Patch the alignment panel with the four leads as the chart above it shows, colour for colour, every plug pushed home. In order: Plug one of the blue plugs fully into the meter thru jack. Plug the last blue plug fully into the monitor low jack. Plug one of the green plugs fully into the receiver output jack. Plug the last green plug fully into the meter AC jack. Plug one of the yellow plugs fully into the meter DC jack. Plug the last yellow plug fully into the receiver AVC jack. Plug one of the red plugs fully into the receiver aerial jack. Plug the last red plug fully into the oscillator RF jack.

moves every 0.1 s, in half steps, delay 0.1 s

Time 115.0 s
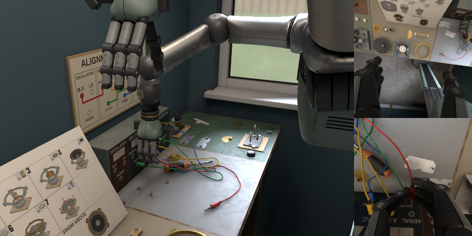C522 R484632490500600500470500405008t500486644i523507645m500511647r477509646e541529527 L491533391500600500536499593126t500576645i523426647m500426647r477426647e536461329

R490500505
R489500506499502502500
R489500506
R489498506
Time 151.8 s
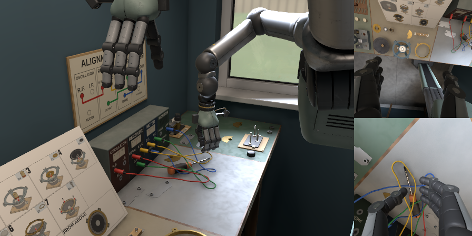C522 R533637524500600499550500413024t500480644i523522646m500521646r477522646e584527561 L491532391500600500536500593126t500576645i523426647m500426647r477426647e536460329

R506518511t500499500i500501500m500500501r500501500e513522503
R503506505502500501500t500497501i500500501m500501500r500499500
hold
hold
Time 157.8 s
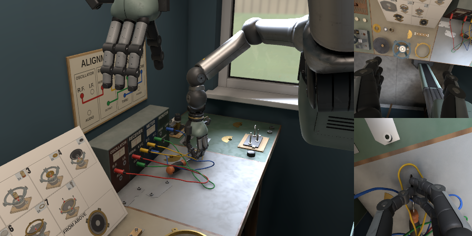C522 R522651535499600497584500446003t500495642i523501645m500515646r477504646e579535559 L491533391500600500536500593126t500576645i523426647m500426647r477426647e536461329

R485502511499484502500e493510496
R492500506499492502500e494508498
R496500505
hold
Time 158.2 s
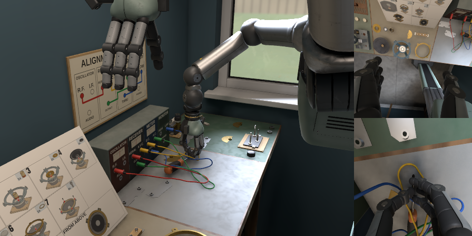C522 R519651537498600496588500453003t500495642i523501645m500515646r477504646e578536559 L491533391500600500536500593126t500576645i523426647m500426647r477426647e536461329

hold
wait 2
Rt500497501i500504501m500502500r500502500
R501498498t500485503i500515502m500511501r500515502
R501496498t500471503i500528503m500520501r500525502
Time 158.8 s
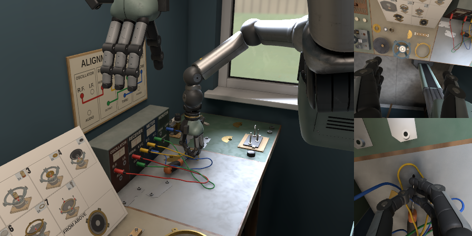C522 R519651537498600496588500453003t500495643i523501645m500515646r477505646e578536559 L491533391500600500536500593126t500576645i523426647m500426647r477426647e536461329

R504496498t500469502i500532502m500520501r500528501
R504494498t500476500i500529500m500514500r500520499
R504492498t500483499i500524499r500513499
R501486498t500488498i500517497
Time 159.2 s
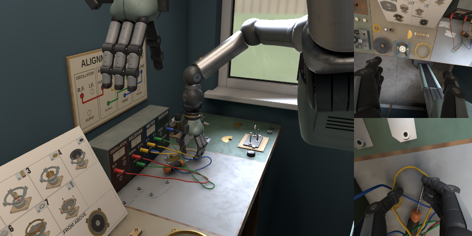C522 R519651537498600497588500452051t500467646i523530647m500535647r477531647e579535559 L491533391500600500536500593126t500576645i523426647m500426647r477426647e536461329

R501480498i500512498
R501474498t500494499
R501468498t500498500i500503501m500499500r500499500
R505460497t500507500i500495501m500497499r500496499
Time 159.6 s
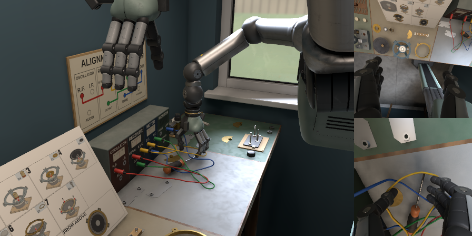C522 R519646537498600497588500452064t500456644i523546645m500538647r477538647e580533560 L491533391500600500536500593126t500576645i523426647m500426647r477426647e536461329

R509450492t500513499i500491501m500494499r500494499
R513440479500506500500t500515499i500490501m500493499r500493499
R511432467500516500500i500492501
R507440458500536500500t500494502i500499501m500505501r500506501
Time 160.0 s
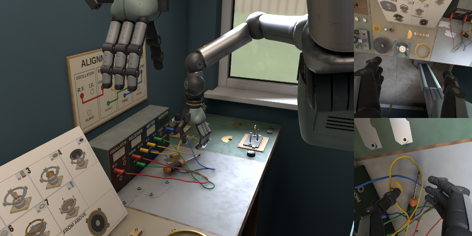C522 R521637535498600497587500451050t500466644i523539646m500533646r477532646e584529561 L491533391500600500536500593126t500576645i523426647m500426647r477426647e536461329

R503456454497554500500t500491502e497482500
R500466455497560500500i500502500e493488496 Le499498504
R498470456499562502500e490494496
R500474457499564502500t500498500r500501500e488500495
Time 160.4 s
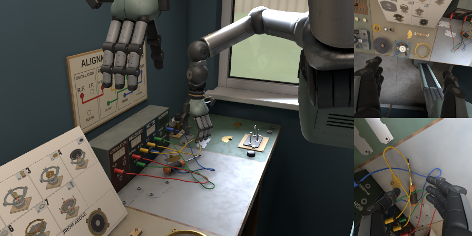C522 R522626525496600497560500420058t500462645i523538647m500537647r477538647e584525561 L491533391500600500536500593126t500576645i523426647m500426647r477426647e536461329

R499474462497562503500e487494494
R499478459499564504500e481500491
R496480456500564503500e472498489
R493484454500562503500e462492483
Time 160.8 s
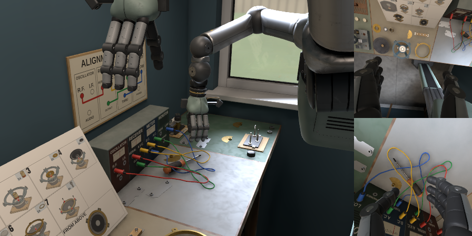C522 R521621517492600498523500403060t500461645i523538647m500538647r477538647e582525560 L491533391500600500536500593126t500576645i523426647m500426647r477426647e536461329

R491488452500560503500e456482477
R491492452500556503500e451482473
R493496457500546503500e454490473
R493498465499534502500e462486477
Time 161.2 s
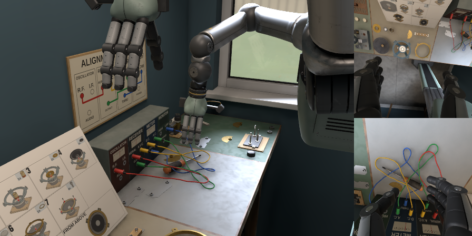C522 R519618506490599503475500403060t500460645i523538647m500538647r477538647e571521554 L491533391500600500536500593126t500576645i523426647m500426647r477426647e536461330

R495500475500524500500e469480481
R498498487500512500500e481486486
hold
R503498500
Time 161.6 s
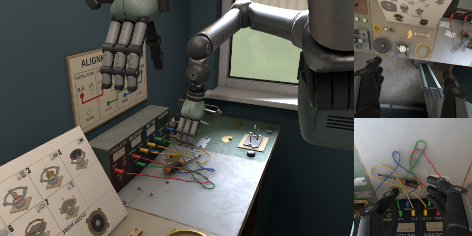C522 R517618502491599504461500408060t500460645i523538647m500538647r477538647e566519552 L491533391500600500536499593126t500576645i523426647m500426647r477426647e536461329

hold
hold
hold
R502506513499490502500t500502500i500498500m500498500r500498500
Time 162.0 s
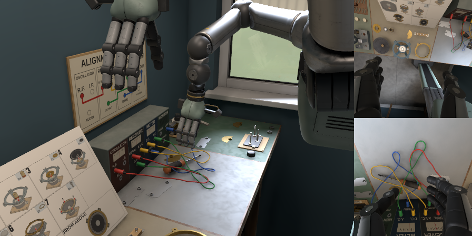C522 R518618502491599504461500408060t500460645i523538647m500538647r477538647e567518552 L491533391500600500536500593126t500576645i523426647m500426647r477426647e536461329

R505512525496478502500t500505500i500495500m500495500r500495500
R507518538493466502500t500509500i500491500m500491500r500491500
R507522543493458502500t500511500i500489500m500489500r500489500
R507524543492452501500t500512500i500488500m500488500r500488500
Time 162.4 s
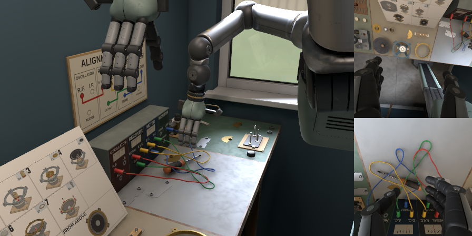C522 R518621506489599500475497403052t500464645i523534647m500533647r477534647e573520555 L491533391500600500536499593126t500576645i523426647m500426647r477426647e536461329

R504522541490448499500t500513500i500488500m500488500r500488500
R503522540490444499500t500513500i500488500m500488500r500488500e525502511
R504524538490444499500t500504499i500498499m500498499r500498499e516502506
R502524534491446498500t500508498i500496499m500496499r500496499
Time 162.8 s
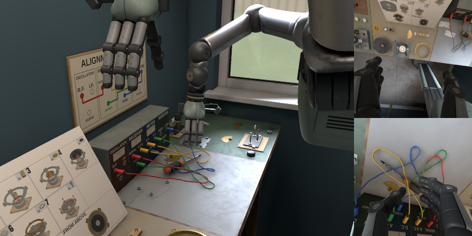C522 R519627517493599488518489402021t500479645i523518647m500518647r477518647e582523560 L491533391500600500536500593126t500576645i523426647m500426647r477426647e536461329

R504530535490444496500t500503500i500497500m500497500r500497500
R502536534491444495500t500503499i500498500m500498500r500498500
R504542532494446495500t500507498i500497499m500496499r500496499
R502542525495458496500t500501500i500498500m500499500r500498500
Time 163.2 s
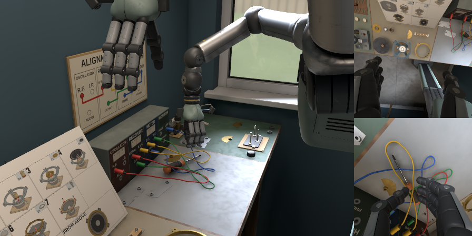C522 R519633524501598480551483416016t500483645i523516646m500516647r477516647e580525559 L491533391500600500536500593126t500576645i523426647m500426647r477426647e537461330

R503542521497470497500t500503500i500498500m500498500r500498500e474528490
R502530515498484499500t500498502i500501501m500500501r500500501e484526494
R503518508t500498501i500500501e493518496
R502508504
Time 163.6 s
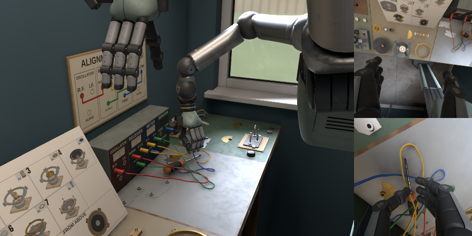C522 R519642528509597479569479431011t500486644i523514646m500514646r477514646e574530557 L491533391500600500536500593126t500576645i523426647m500426647r477426647e536461329

R503502500t500499500
hold
hold
hold
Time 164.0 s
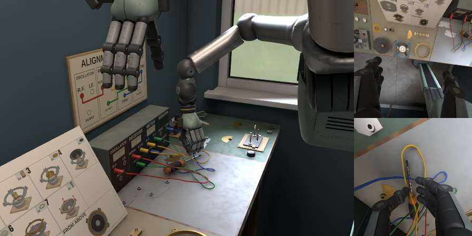C522 R519643529508597479569479431013t500484645i523515647m500515647r477515647e574531557 L491533391500600500536500593126t500576645i523426647m500426647r477426647e536461329

R495504496500496500500
R490512494500492500500
R491518495
R498520496
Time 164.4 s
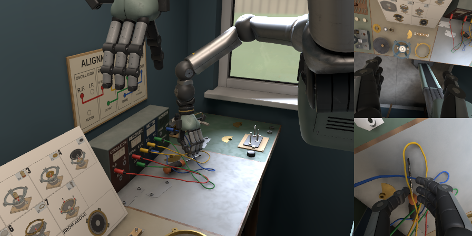C522 R518645528509597479571479433013t500484645i523515647m500515647r477515647e572531556 L491533391500600500536500593126t500576645i523426647m500426647r477426647e536461329

R504520498
R505522497
R504518498
R504514498
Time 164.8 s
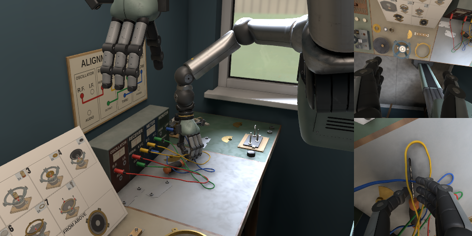C522 R518650528509597479571479433013t500484645i523514647m500515647r477515647e571534555 L491533391500600500536500593126t500576645i523426647m500426647r477426647e536461329

R501508498
R500506497
hold
hold
R503502497t500500501i500497500m500497500r500497500
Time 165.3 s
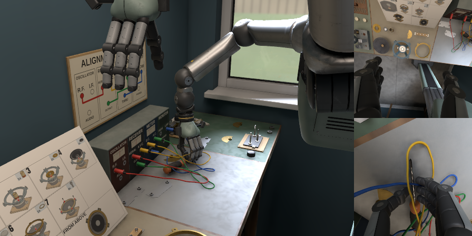C522 R518652528509597480571479433012t500485644i523514647m500515647r477515647e570536555 L491533391500600500536500593126t500576645i523426647m500426647r477426647e536461329

Rt500503501i500494500m500494500r500494500
Ri500494500
Rt500504501i500493500m500494500r500494500
Rt500504500i500493499m500494499r500497499
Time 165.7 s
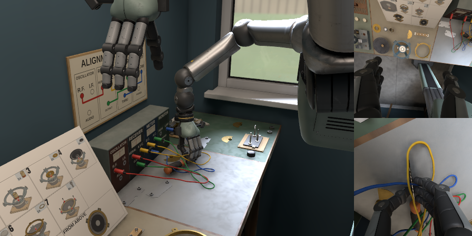C522 R518652528509598480571479433005t500488645i523509647m500510647r477510647e570536555 L491533391500600500536500593126t500576645i523426647m500426647r477426647e536461329

Rt500499500i500493499m500498499r500499499
Rt500503499i500497499m500497499r500496499
Rt500508497i500495498m500495498r500494498
Rt500512495i500493496m500493497r500492497
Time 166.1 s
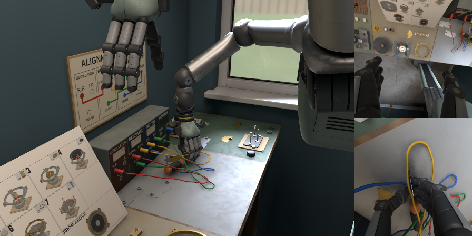C522 R518652528509598480571480433002t500488645i523506647m500507647r477509647e570536555 L491533391500600500536500593126t500576645i523426647m500426647r477426647e536461329

Rt500514494i500493496m500492497r500491497
hold
hold
R503500497503498503500
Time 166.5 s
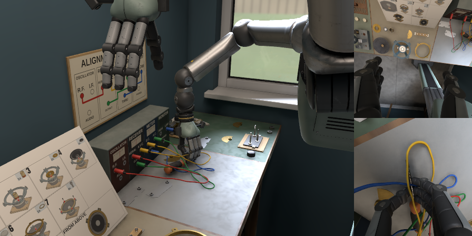C522 R518652528509597479571479433000t500489645i523505647m500507647r477508647e570536555 L491533391500600500536500593126t500576645i523426647m500426647r477426647e536461329

R503496497508496507500
R503496497512494511500
R501496498517494514500
R503496497521492518500
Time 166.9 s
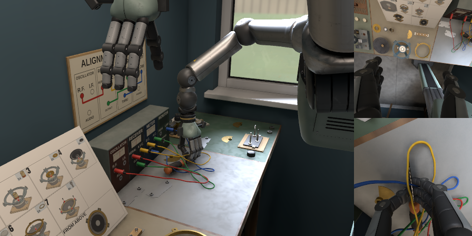C522 R518652528502599488575490435000t500489645i523506647m500507647r477507647e573534556 L491533391500600500536500593126t500576645i523426647m500426647r477426647e536461329

R501496496524490521500e521506510
R501496496524490521500
R500496497523490523500
R500496497524490524500
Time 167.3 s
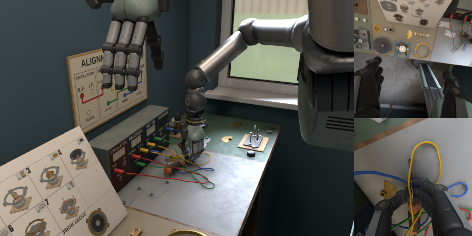C522 R517651528489599503579511439000t500489645i523507647m500506647r477506647e576535558 L491533391500600500536500593126t500576645i523426647m500426647r477426647e536461329

R503496497523490525500
R501498496521490524500e521518510
R501498496521490524500e523526510
R501500498519490527500
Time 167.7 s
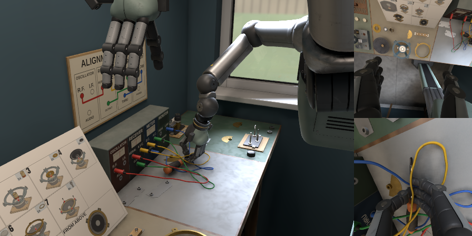C522 R517651528470594518579535449000t500494643i523502645m500506647r477501645e580537559 L491533391500600500536499593126t500576645i523426647m500426647r477426647e536461329

R501502498518490529500i500496499
R501502498516490527500m500492497e543528511
R501500498513490525500e550532509
R500500500510492522500
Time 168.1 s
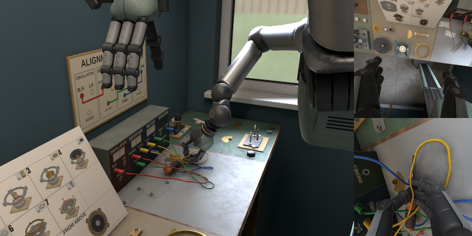C522 R516651527451583526573555460000t500494643i523500645m500507647r477500644e587542561 L491533391500600500536499593126t500576645i523426647m500426647r477426647e536461329

R502500501508494518500e524516503
R502500501507496514500e520516501
R501500498505496510500
R501498498503498505500
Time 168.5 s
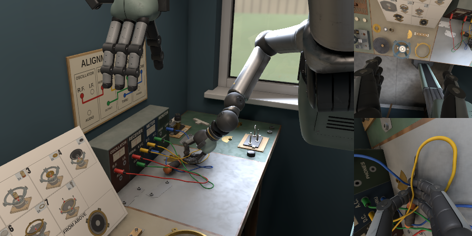C522 R516651528441575529567566467000t500494643i523499644m500507647r477499644e595547563 L491533391500600500536500593126t500576645i523426647m500426647r477426647e536461329

hold
hold
hold
R497496497497498495500t500505498i500501500m500494498r500502501
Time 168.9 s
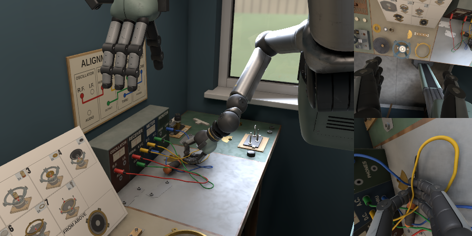C522 R516651528440574529567567467000t500494643i523499644m500507647r477499644e595547563 L491533391500600500536500593126t500576645i523426647m500426647r477426647e536461329

R498490499492498485500t500494500i500512501m500505499r500513502
R499488502489500477500t500481502i500522502m500515500r500522503
R499488502487502470500t500477502i500526502m500514499r500525502
R497490503483500464500i500523501m500519500r500523501
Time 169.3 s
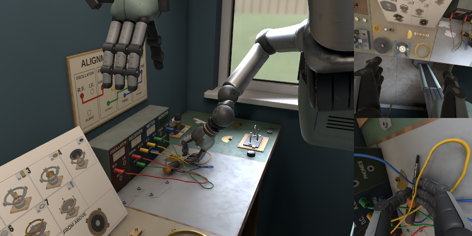C522 R515649528452585522576553463019t500481644i523517646m500517647r477516646e593544563 L491533391500600500536500593126t500576645i523426647m500426647r477426647e536461329

R497490503482500460500i500515500r500518500
R497492503482502457500i500505500m500507500r500513499
R497490503482502457500i500499500r500505500
R499486502483500464500m500499500r500497500
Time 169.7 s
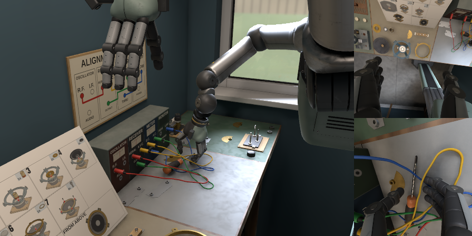C522 R515648528476596511587527458040t500471645i523530646m500529646r477534646e585541561 L491533391500600500536500593126t500576645i523426647m500426647r477426647e536461329

R498482499487500473500r500494500
R501474498489500477500r500495500
R503462497492500479500
R505454497495500488500
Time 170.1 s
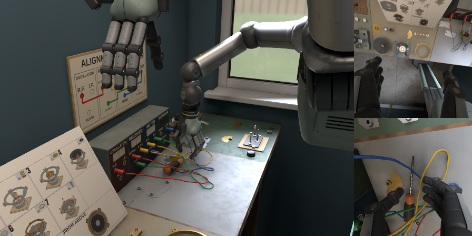C522 R516643528498600501590502456040t500471645i523528646m500528646r477529646e576537557 L491533391500600500536500593126t500576645i523426647m500426647r477426647e536461329

R508450494
R511450488498514499500
R509452481500532500500
R507462474499546502500
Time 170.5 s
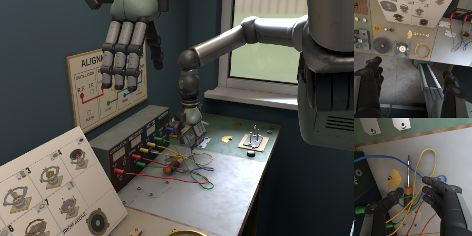C522 R517632526500600500584500446040t500471645i523528646m500528646r477528646e577533558 L491533391500600500536500593126t500576645i523426647m500426647r477426647e536461329

R502472470499554502500e494482498
R502480470499558502500e488476495
R504482469499560502500
R504484469499560502500e490494496
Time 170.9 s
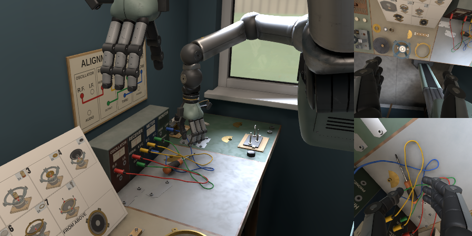C522 R517627519498600499554500416040t500471645i523528646m500528646r477528646e576530558 L491533391500600500536500593126t500576645i523426647m500426647r477426647e536461329

R504486469497560503500e487484494 Le496500502
R504486469499560504500e487486491
R504488469500560503500e485498492
R502486467500560503500e478488486
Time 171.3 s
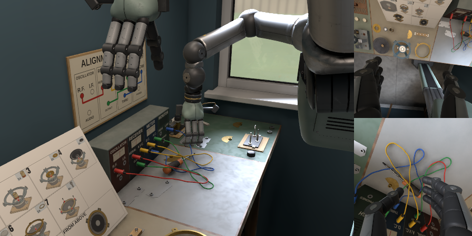C522 R518624513495600500512500401040t500471645i523528646m500528646r477528646e574527557 L491533391500600500536500593126t500576645i523426647m500426647r477426647e536461329

R501486466500558503500e475480486 Le497498503
R502486467500554503500e478486489
R502488467500548503500e476486487
R504494474500536500500e478486486
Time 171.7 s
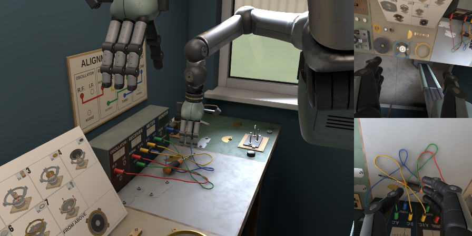C522 R518622507494600502476500403040t500471645i523528646m500528646r477528646e571524555 L491533391500600500536500593126t500576645i523426647m500426647r477426647e536460329

R501492480500524500500e481484486
R502492489499514502500e491490492
R502496494
hold
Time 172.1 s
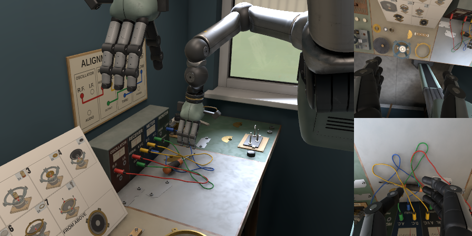C522 R518621503493600503461500408040t500471645i523528646m500528646r477528646e567521552 L491533391500600500536499593126t500576645i523426647m500426647r477426647e536461329

hold
hold
R493502505501496493500t500501500
R485508511503490484500t500504500i500496500m500496500r500496500
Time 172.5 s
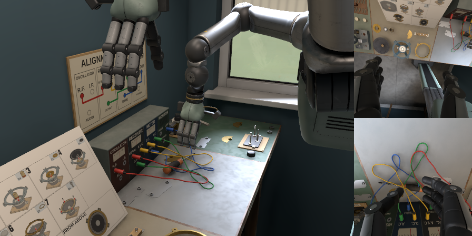C522 R517621503495600502462501408040t500471645i523528646m500528646r477528646e566521552 L491533391500600500536500593126t500576645i523426647m500426647r477426647e536461329

R480514514504486474500t500505500i500495500m500495500e443482456
R476516516505482467500t500505500r500496500e429476441
R474516517506478466500t500504500i500496500m500496500r500496500e420478422
R477522514509478465500t500502500i500499500m500499500r500499500e418494412
